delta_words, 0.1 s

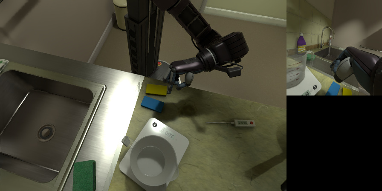R 77 397 204, -40 76 -52, -91 -36 18, 0, tips 18 37 68, 14 40 105, 5 36 62, -9 34 56, -19 32 50. Camera 577, 0 90 43, 100 0 0

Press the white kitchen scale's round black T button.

R left 19 down 43 near 30 tipaway 8 tipright 3t500500500i500501500m500500501r500500500l500500500
